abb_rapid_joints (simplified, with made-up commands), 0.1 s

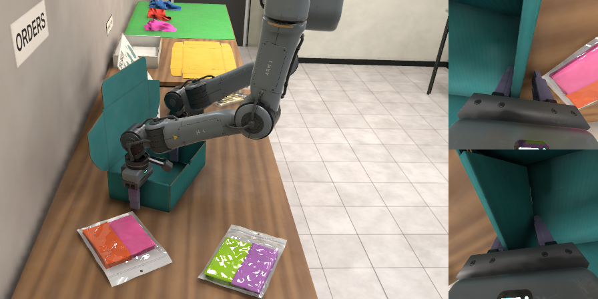R joints -8 -8 -14 78 30 -70 -2, 347 -128 29, 0 1 -100, 23 97 1, 45. L joints 2 -1 -13 70 2 -72 -2, 409 155 26, 0 0 -100, 22 97 0, 40. Torso joints 648. Base. Camera 79 1286 863, 7 -87 -49, -99 -10 5
T_ROB_R: MoveAbsJ [-7.5,-8.3,-14.3,78.4,29.9,-70.5,-1.7], v10, fine, tool0;
T_ROB_R: g_MoveTo 44.7;
T_ROB_L: MoveAbsJ [2.0,-1.2,-13.4,70.4,2.2,-72.4,-1.5], v10, fine, tool0;
T_ROB_L: g_MoveTo 39.8;
Set_torso [647.7];
Set_base [0.0,0.0,0.0];

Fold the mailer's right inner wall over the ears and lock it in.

T_ROB_R: MoveAbsJ [-7.4,-8.2,-14.6,78.0,30.2,-70.2,-1.6], v20, fine, tool0;
T_ROB_R: g_MoveTo 10.6;
T_ROB_L: MoveAbsJ [2.0,-1.2,-13.4,70.3,2.1,-72.3,-1.5], v10, fine, tool0;
